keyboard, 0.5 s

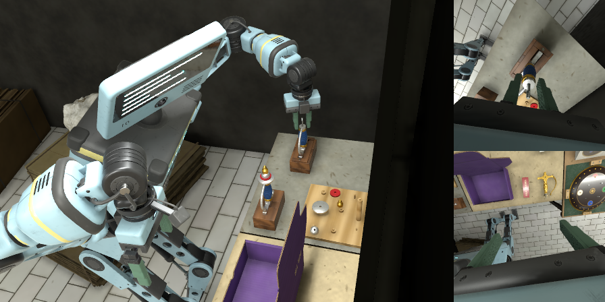R -226 698 541, 0 100 0, -23 0 -97, 110. L 120 1023 1276, -2 100 -1, 100 2 9, 30. Base. Camera 1187, -9 65 75, 99 13 0

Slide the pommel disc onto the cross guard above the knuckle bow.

L> r18 s4
